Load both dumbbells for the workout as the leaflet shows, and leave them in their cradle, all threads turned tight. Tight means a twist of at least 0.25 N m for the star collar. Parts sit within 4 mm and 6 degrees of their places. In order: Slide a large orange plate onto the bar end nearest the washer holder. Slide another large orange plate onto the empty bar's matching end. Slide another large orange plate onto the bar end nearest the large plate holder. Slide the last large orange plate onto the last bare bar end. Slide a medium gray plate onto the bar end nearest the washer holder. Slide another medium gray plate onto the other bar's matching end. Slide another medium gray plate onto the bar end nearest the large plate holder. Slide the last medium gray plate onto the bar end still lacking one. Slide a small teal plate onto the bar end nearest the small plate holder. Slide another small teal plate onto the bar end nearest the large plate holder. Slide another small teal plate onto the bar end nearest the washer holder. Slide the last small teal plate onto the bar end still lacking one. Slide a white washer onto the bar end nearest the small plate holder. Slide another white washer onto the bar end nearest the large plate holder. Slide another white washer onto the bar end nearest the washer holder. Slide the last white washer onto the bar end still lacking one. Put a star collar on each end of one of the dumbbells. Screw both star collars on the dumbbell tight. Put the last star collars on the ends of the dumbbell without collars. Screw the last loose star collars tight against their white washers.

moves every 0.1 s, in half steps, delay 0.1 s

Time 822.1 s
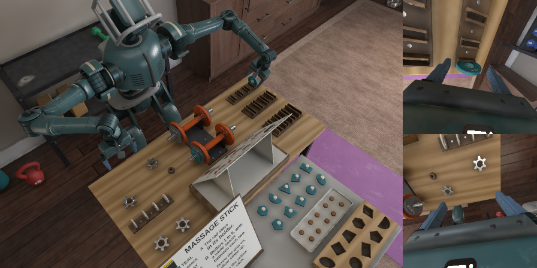C552 R419741408500600500426500432110e345699421 L569784566477594525437466570083e531715605

hold
hold
hold
hold
L502500498
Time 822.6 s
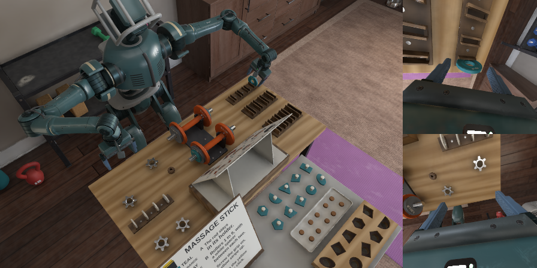C552 R419741408500600500426500432110e345699421 L569785566478594525437466570083e531715606

hold
hold
hold
L494522506500500502500
L488542512
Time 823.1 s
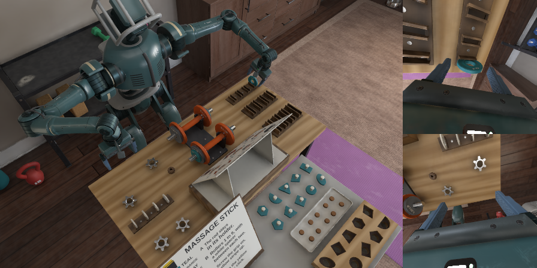C552 R419741408500600500426500432110e345699421 L569785566478594525436466570083e531715605

L488548516
L490538512
L494522506
L498508502
